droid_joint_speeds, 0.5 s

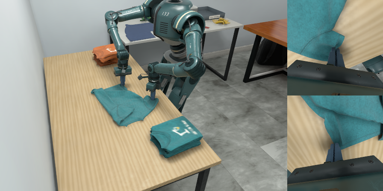R joints 85 9 -121 94 -102 60 5, 392 -4 802, 5 -1 -100, 100 -6 5, 2. L joints 61 60 -105 129 -131 72 28, 278 227 795, 4 4 -100, -78 -62 -5, 2. Torso joints 427. Base. Camera 812 1251 1619, -34 -74 -57, -91 42 0

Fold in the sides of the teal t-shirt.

[0.03, 0.19, -0.03, 0.09, 0.08, -0.04, -0.47, 1.00, 0.00, 0.00, 0.00, 0.01, 0.00, 0.01, 0.00, 1.00, 0.000, 0.000, 0.000, 0.000]
